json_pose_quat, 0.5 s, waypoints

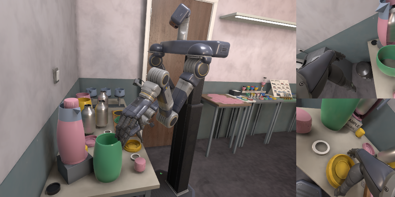R 314 -21 27, 0 0 -100, 100 0 0, 96, tips 15 -22 118, 21 116 119, 4 116 120, -12 117 116, -28 112 97. L 481 320 331, -1 0 -100, -96 -27 1, 96, tips 15 12 123, 21 -106 124, 4 -106 125, -13 -107 122, -28 -104 102. Base. Camera 700 831 635, -47 -84 -29, -88 47 8
{"right": {"position": [0.314, -0.021, 0.027], "rotation": [0.001, -0.708, -0.706, 0.000], "gripper": 0.096, "thumb": [0.015, -0.022, 0.118], "index": [0.021, 0.116, 0.119], "middle": [0.004, 0.116, 0.120], "ring": [-0.012, 0.117, 0.116], "little": [-0.028, 0.112, 0.097]}, "left": {"position": [0.481, 0.320, 0.331], "rotation": [0.003, 0.796, -0.606, -0.001], "gripper": 0.096, "thumb": [0.015, 0.012, 0.123], "index": [0.021, -0.106, 0.124], "middle": [0.004, -0.106, 0.125], "ring": [-0.013, -0.107, 0.122], "little": [-0.028, -0.104, 0.102]}, "base": [0.000, 0.000, 0.000]}

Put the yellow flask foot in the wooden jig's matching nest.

{"right": {"gripper": 0.092, "thumb": [0.015, -0.005, 0.125], "index": [0.021, 0.102, 0.125], "middle": [0.004, 0.107, 0.125], "ring": [-0.012, 0.103, 0.122], "little": [-0.028, 0.102, 0.104]}}
